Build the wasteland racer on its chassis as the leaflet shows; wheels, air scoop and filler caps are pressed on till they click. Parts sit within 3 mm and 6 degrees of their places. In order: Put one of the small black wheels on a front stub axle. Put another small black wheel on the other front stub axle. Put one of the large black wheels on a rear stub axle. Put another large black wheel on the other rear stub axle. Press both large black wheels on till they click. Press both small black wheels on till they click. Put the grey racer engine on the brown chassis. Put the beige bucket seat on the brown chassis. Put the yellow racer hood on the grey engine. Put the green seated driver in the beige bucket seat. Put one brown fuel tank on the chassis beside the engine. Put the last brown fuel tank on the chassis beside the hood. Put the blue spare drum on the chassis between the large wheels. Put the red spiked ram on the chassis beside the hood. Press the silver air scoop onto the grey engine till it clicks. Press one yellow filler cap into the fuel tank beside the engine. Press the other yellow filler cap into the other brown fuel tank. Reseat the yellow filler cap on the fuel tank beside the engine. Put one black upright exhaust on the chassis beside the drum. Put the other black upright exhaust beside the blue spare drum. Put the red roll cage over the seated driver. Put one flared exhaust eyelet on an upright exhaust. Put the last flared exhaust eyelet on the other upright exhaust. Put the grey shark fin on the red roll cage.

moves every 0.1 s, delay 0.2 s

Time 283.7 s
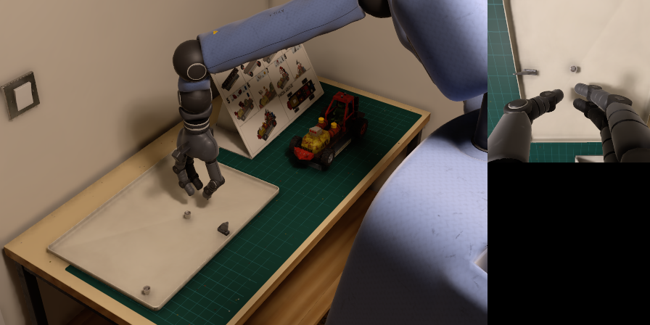C536 R464771590500600499422501563018t500479677i515520678m485519678e564643596

R495508494
R498502497
hold
hold
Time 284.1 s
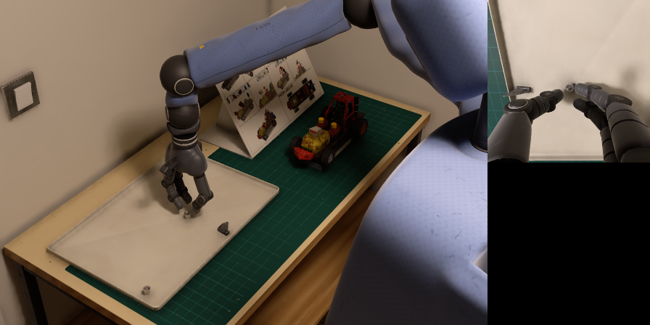C536 R461775587500600499422501563018t500479677i515520678m485519678e560646594

hold
hold
hold
R501499499
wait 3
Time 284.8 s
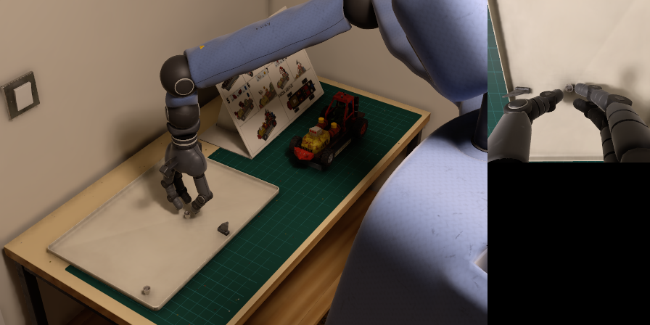C536 R461775587500600499422500563018t500479677i515520678m485519678e560646594

R500503499e494501497
R500507498501500499500e494504498
R501508498e496507499
R500507499e498507500
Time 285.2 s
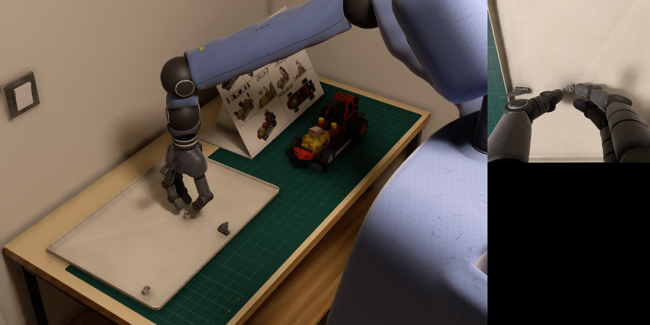C536 R461776587500600499422501563018t500479677i515520678m485519678e560646594

R501509499e497510499
R500506499e497507499
R500504498
R500501498500500500500
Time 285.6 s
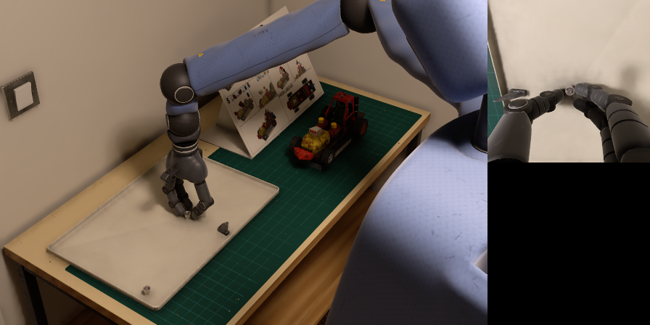C536 R461780587501600500422501563018t500479677i515520678m485519678e559648594

hold
hold
R500499498t500504500i500496500m500495500
R500500498t500505500i500495500
Rt500505500i500495500m500495500
